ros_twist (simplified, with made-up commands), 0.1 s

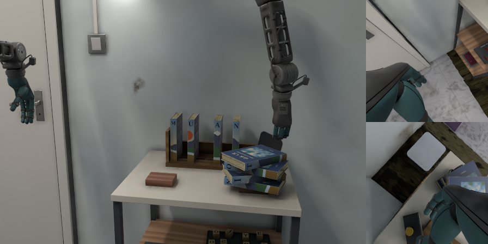R 27 -696 188, 71 -21 -67, -65 18 -74, 43, tips 14 18 124, 21 76 125, 4 76 125, -13 77 122. L 171 241 246, -55 11 -83, -80 23 56, 96, tips 15 12 123, 21 -106 124, 4 -106 125, -13 -107 122. Base. Camera -1154 -115 507, 96 -17 -23, -18 -98 0

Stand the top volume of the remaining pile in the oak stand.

right_twist: {linear: {x: 0.000, y: 0.004, z: -0.024}, angular: {x: 0.00, y: 0.00, z: 0.00}}
right_gripper: {position: 0.043}
right_thumb: {thumb_x: 0.000, thumb_y: 0.000, thumb_z: 0.000}
right_index: {index_x: 0.000, index_y: 0.000, index_z: 0.000}
right_middle: {middle_x: 0.000, middle_y: 0.000, middle_z: 0.000}
right_ring: {ring_x: 0.000, ring_y: 0.000, ring_z: 0.000}
left_twist: {linear: {x: 0.000, y: 0.000, z: 0.000}, angular: {x: 0.00, y: 0.00, z: 0.00}}
left_gripper: {position: 0.096}
left_thumb: {thumb_x: 0.000, thumb_y: 0.000, thumb_z: 0.000}
left_index: {index_x: 0.000, index_y: 0.000, index_z: 0.000}
left_middle: {middle_x: 0.000, middle_y: 0.000, middle_z: 0.000}
left_ring: {ring_x: 0.000, ring_y: 0.000, ring_z: 0.000}
cmd_vel: {linear: {x: 0.000, y: 0.000}, angular: {z: 0.00}}
